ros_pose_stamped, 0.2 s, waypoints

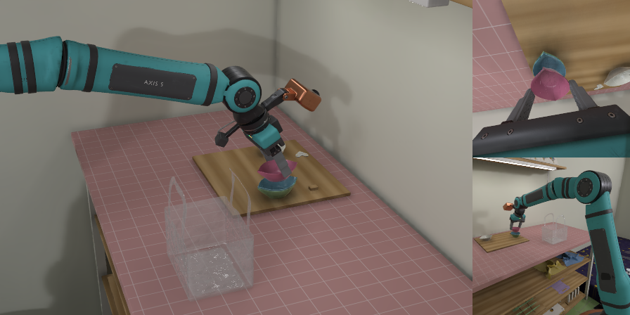R 885 -180 94, 45 -7 -89, 15 99 0, 69. Camera 53 -1253 790, 50 74 -45, 83 -56 0
pose: {position: {x: 0.8853, y: -0.1801, z: 0.0938}, orientation: {x: 0.073, y: 0.970, z: -0.018, w: 0.231}}
gripper: {position: 0.0686}

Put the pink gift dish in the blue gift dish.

pose: {position: {x: 0.8853, y: -0.1796, z: 0.0903}, orientation: {x: 0.073, y: 0.970, z: -0.019, w: 0.231}}
gripper: {position: 0.0588}
